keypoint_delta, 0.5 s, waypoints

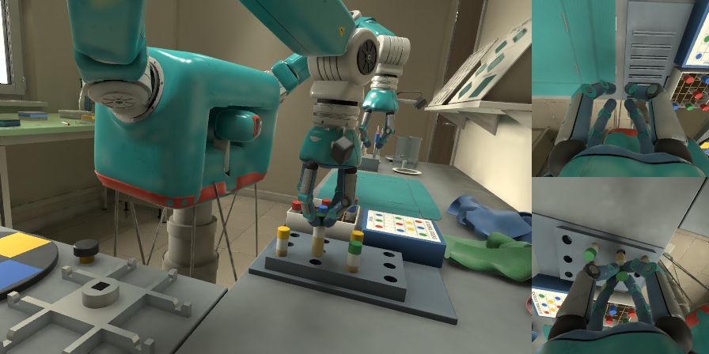R 93 149 444, 0 100 0, -66 0 75, 12, tips 0 -11 123, 14 0 123, 0 15 124, -11 0 123. L 273 73 811, -2 100 0, 47 1 -88, 21, tips 0 17 123, 17 0 123, 0 -17 123, -17 0 123. Base. Camera 250, 2 22 98, 100 -8 0

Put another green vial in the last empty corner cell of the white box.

R544468570491499510507499491t500510494i484500492m500484492r512500493 L500500500502500496498500504t500500500i500500500m500500500r500500500 B500500500
